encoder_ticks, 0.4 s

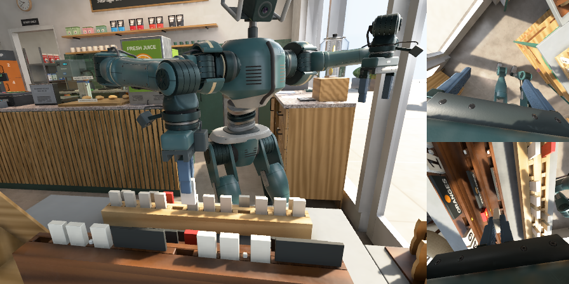R joints 96 74 -100 96 -89 85 -34, 437 -429 194, 0 0 -100, -83 56 0, 11. L joints 97 60 -79 121 -78 102 -118, 373 238 306, 0 0 -100, 0 -100 0, 110. Torso joints 405. Base. Camera 839 -545 414, -87 38 -30, 42 91 -5
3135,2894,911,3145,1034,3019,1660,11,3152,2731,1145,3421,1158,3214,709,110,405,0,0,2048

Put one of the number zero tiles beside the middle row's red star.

3093,2744,920,2971,1044,2987,1635,0,3154,2731,1146,3421,1160,3215,710,110,405,0,0,2048
